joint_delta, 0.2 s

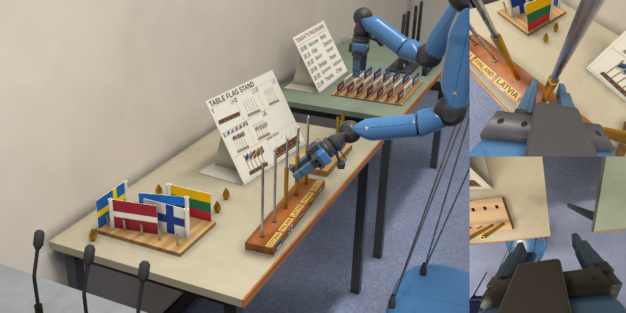R joints 20 21 95 0 -115 -20, 519 -373 1033, 0 0 -100, 0 -100 0, 94. L joints 9 -4 83 -30 -33 38, 543 351 880, 68 38 -62, 48 -87 -1, 40. Torso joints 817. Base. Camera -108 2367 1865, 36 -84 -40, -92 -39 -1

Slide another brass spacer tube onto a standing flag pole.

L480454565493474512500 B500500500
